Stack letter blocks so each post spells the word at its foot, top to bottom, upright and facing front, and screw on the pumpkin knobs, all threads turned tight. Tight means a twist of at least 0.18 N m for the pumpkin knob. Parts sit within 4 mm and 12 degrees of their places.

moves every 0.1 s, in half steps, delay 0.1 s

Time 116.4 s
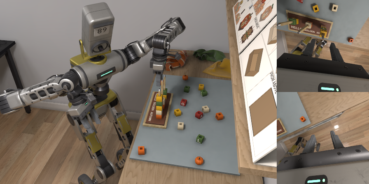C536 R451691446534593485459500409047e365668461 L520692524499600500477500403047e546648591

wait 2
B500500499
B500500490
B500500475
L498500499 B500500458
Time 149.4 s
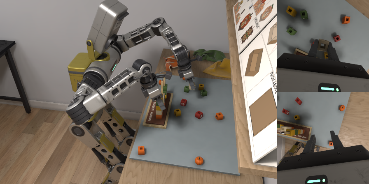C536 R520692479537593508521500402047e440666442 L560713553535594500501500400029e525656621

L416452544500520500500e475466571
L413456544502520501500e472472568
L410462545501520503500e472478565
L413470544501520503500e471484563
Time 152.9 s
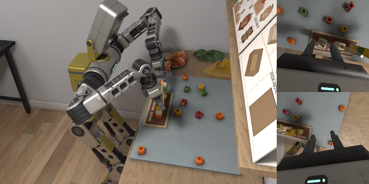C536 R520691479537593508521500402047e440666442 L533707568535593492480499402047e517651644

L572470511499478487500e494490498
L593502513500474486500e507504490
L597522514500472483500e513512485
L596530516501470481500e516514480
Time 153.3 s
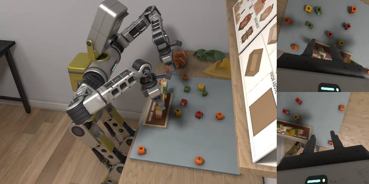C536 R520691479537593508521500402047e440666442 L551708571544590499497500400047e518651643

L596532516501470481500e520516475
L596532516501472481500e521518473
L593536516501474481500e522522469
L579554513500478486500e524530468
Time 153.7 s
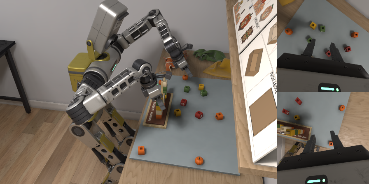C536 R520691479537593508521500402047e440666442 L574716575556582512521500402047e522655637

L562574509502482490500e527538468
L551584507502484490500e527542465
L547584506502486490500e524544466
L535568505502490494500
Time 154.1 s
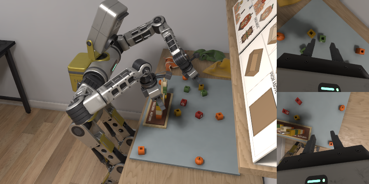C536 R520691479537593508521500402047e440666442 L585734577559578521533500406047e528664629

L525550503501492496500
L513526502
hold
L500500500
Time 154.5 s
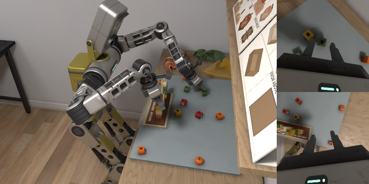C536 R520691479537593508521500402047e440666442 L588739577560577522536500407047e530668626

hold
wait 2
L508520503501498498500
L518540505
L518544505500498500500
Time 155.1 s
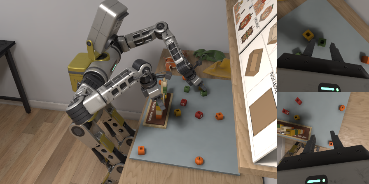C536 R520691479537593508521500402047e440666442 L590743578560576523536500407047e531671625

L514538505
L508534503
L506530502
L504518501
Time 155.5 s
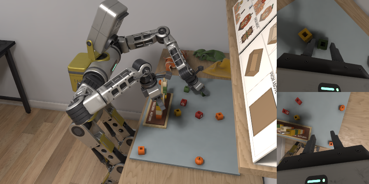C536 R520691479537593508521500402047e440666442 L592750578560577524537500407047e532677624

hold
hold
L500500500500500500460
L500500500500500500460
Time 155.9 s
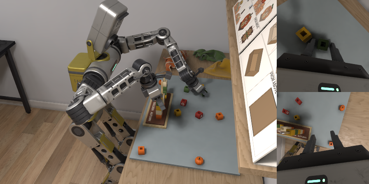C536 R520691479537593508521500402047e440666442 L593752578560576524537500407029e532677624

L500500500500500500465
hold
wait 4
L496476499
L489448495500502500500
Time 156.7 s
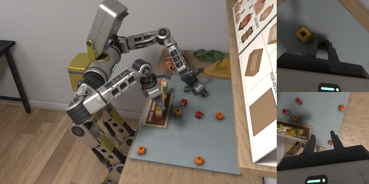C536 R520691479537593508521500402047e440666442 L592748578560576523537500407029e532676624

L476426488500506500500
L464418482502510501500
L457414478502512501500e481446514
L454414475500512500500e478444514
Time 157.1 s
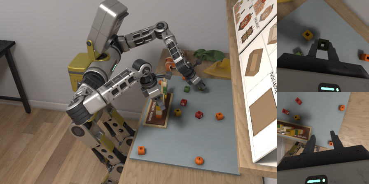C536 R520691479537593508521500402047e440666442 L585732575561576520530500405029e529666628

L451416476500512500500e478450511
L453416477500512500500e478454511
L452418474500512500500e477458508
L448422473500514500500e477460506
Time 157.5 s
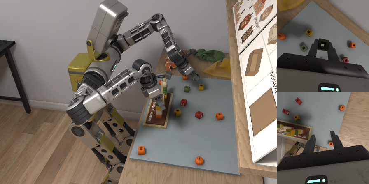C536 R520691479537593508521500402047e440666442 L572711568563576512520500402029e524655631

L438434469502516501500e476462503
L427448464502520501500e480466498
L419462459500522500500e482472495
L416470456500522500500e484474489
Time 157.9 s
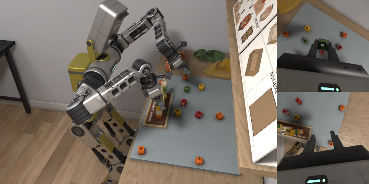C536 R520691479537593508521500402047e440666442 L556700560565576503504500400029e519648630

L414474455500522500500e483474483
L414476455499524502500e482474480
L413480457499524502500
L415486458500522500500
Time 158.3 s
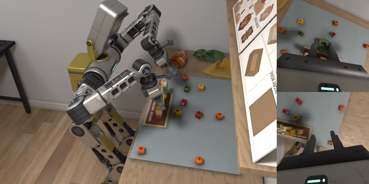C536 R520691479537593508521500402047e440666442 L539695552564576492488500401029e515642626

L430494464500518500500
L449502475500514500500
L475502487
L493500495
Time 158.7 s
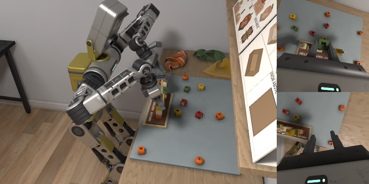C536 R520691479537593508521500402047e440666442 L527695546563576486478500403029e513640621

hold
hold
L500512500
L499522502499500502500
L500528500
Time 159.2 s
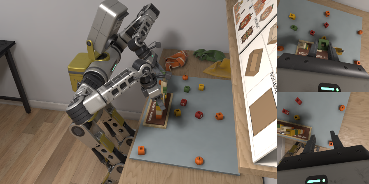C536 R520691479537593508521500402047e440666442 L527697546563576486478500402029e514640621

L500532500
L500534500
L500538500e505506489
L500556500
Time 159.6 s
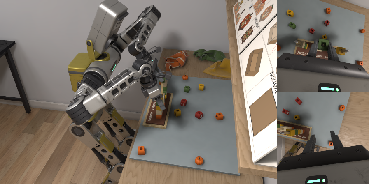C536 R520691479537593508521500402047e440666442 L527704546563577485478499402029e516642619

L499570502
L500570500
L500562500
L498546499
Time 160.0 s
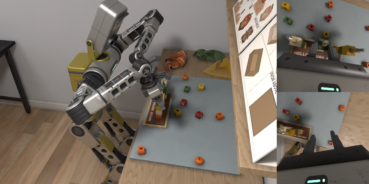C536 R520691479537593508521500402047e440666442 L527718546563577485478500402029e520648614

L497530501
L499516502
hold
hold
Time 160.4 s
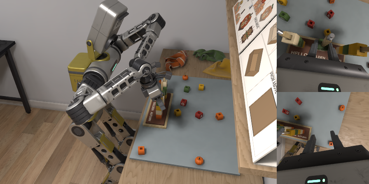C536 R520691479537593508521500402047e440666442 L527724546563576485478499402029e521650612

L500500500502500501518
Le496494499
hold
hold
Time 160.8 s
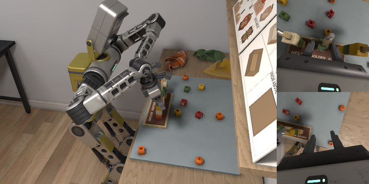C536 R520691479537593508521500402047e440666442 L527724546562577486478500403047e520649612

hold
hold
R522508513501500498500 L501470498
R545518526501500496500 L501440498
R563530536500500493500 L502416501
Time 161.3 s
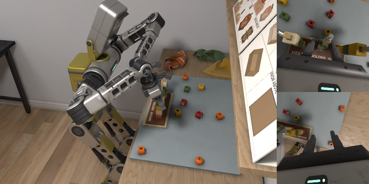C536 R523693481538592508521500402047e444664443 L527719546562577486478500403047e519647614

R574540541501500491500 L502402504500502500500e473464539
R578544545502500490500 L507404522502504501500e476470559
R578546545502500490500 L516420543502508504500e486488580
R578546545501500491500 L527452570503512509500e493514605
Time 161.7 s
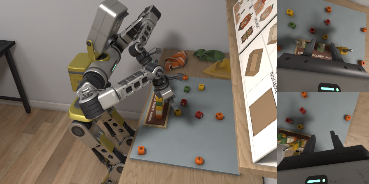C536 R539701490543590509521500402047e457662447 L528699549561577485475500403047e514641628

R578546545501500491500 L533480589506516512500e496536621
R578546545502502490500 L535494597506518512500e492550624
R578546545502502490500 L536496598506520512500e482554617
R577546544502500490500 L536494598506520512500
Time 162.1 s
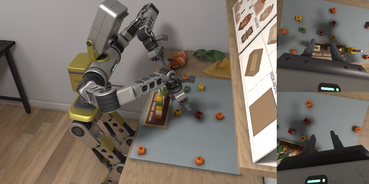C536 R559713501550586510520500402047e472662455 L536694571551584480461501408047e512651654

R578546542502500490500 L536494598506518512500
R580546543502500490500e563518546 L536494598506518512500
R578546545502500490500e562522551 L535494597506518512500
R577546544501500491500e562528555 L534494599508518513500
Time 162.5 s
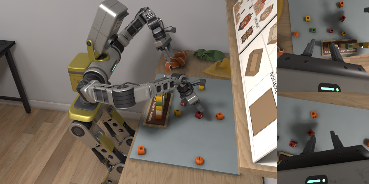C536 R574722510555583511520500402047e486666465 L543693591541588477450501413047e504664673

R578546542502500490500 L533494596508518510500
R578546542502500490500 L528494578506516509500
R574546541501502491500 L521496558504512508500
R559540531501502491500 L511498530
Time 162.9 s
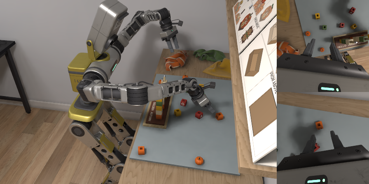C536 R591733519560579512520500402047e499676478 L550692610530592476439499421047e499671680

R541532521
R520516509 L500498500
R506506502
hold
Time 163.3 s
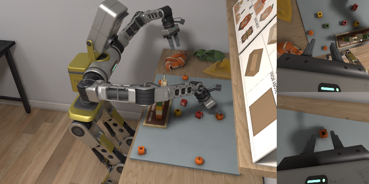C536 R598739523563577512520500402047e502680483 L551691612529593476438500421047e499671680

hold
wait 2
R501498498
hold
hold
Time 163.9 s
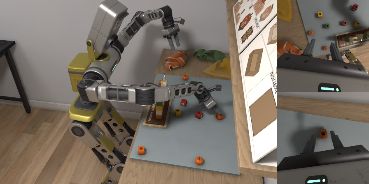C536 R598738523563577512519500402047e502680483 L551691612529593477438500421047e499671680

hold
R510520502501498498500
R521540505501494498500
R520546506
R514540505500498500500e510524521
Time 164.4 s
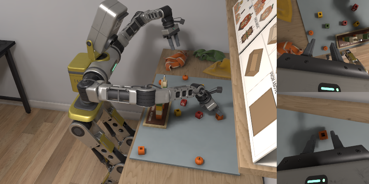C536 R601744524563577514522500402047e504686486 L551691612529593477438500421047e499671680

R509534501
R506530502
R503520502
hold
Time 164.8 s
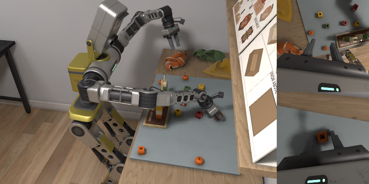C536 R603752524563577515522500403047e505690488 L551691612529593477438500421047e499671680

hold
R500500500500500500460
R500500500500500500460
R500500500500500500461
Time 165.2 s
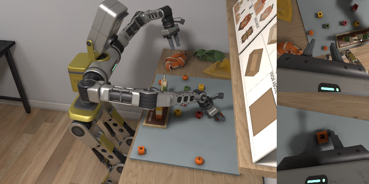C536 R603752524563576515522500403029e505690488 L551691612529593477438500421047e499671680

hold
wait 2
R493472503
R485444507500502500500
R469426517500506500500
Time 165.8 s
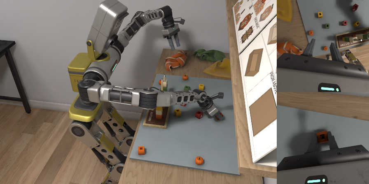C536 R602745525563576514522500402029e504686487 L551691612529593476438500421047e499671680

R453420529500510500500e483424483
R444418534499510502500e480418491
R442420535499510502500e477426494
R440422537500510500500e477432498
